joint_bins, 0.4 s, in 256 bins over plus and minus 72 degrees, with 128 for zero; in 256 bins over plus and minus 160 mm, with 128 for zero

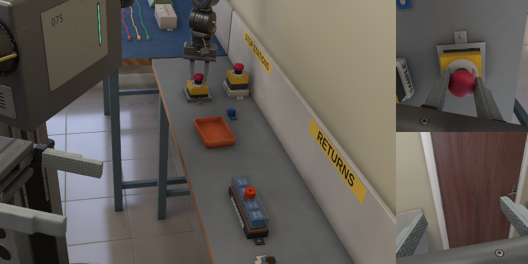R joints -5 62 57 137 -61 -9 -88, 460 -459 1359, 96 26 -7, 27 -95 17, 110. L joints 75 109 -111 115 -56 -9 -159, 166 617 939, 0 0 -100, -95 -33 0, 35. Torso joints 857. Camera 728 -783 1724, -30 77 -56, 91 40 6

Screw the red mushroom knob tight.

128 128 128 128 128 128 128 255 125 128 130 128 129 128 113 1 128
